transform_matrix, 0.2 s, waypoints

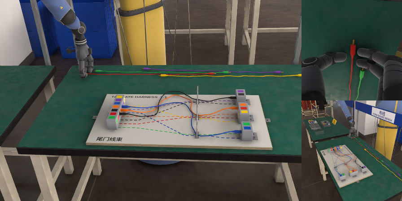R 57 -550 4, 0 0 -100, -69 72 0, 24, tips 0 -24 158, 15 23 160, -15 23 160. Base. Camera 1667 -1317 882, -68 51 -52, 62 78 -6
matrix: -0.721 -0.693 0.003 0.057 -0.693 0.721 0.000 -0.550 -0.002 -0.002 -1.000 0.004; gripper: 0.024; thumb: 0.000 -0.024 0.158; index: 0.015 0.023 0.160; middle: -0.015 0.023 0.160
base: 0.000 0.000 0.000

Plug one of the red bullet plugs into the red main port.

matrix: -0.720 -0.694 0.003 0.056 -0.694 0.720 -0.002 -0.549 -0.001 -0.003 -1.000 -0.001; thumb: 0.000 -0.024 0.159; index: 0.015 0.022 0.160; middle: -0.015 0.023 0.161
